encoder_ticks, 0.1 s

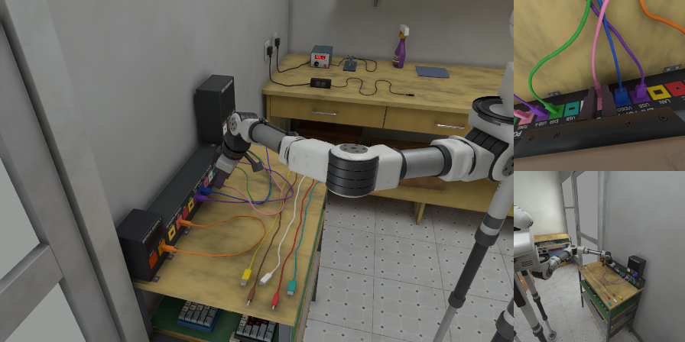R joints -41 96 99 84 -81 -66 -47, 908 -4 57, 39 0 -92, 0 100 0, 10. Torso joints 592. Base. Camera 525 847 721, 25 -79 -56, -96 -29 -2
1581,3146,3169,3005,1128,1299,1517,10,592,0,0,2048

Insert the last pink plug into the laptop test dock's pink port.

1583,3146,3168,2999,1126,1298,1520,0,592,0,0,2048
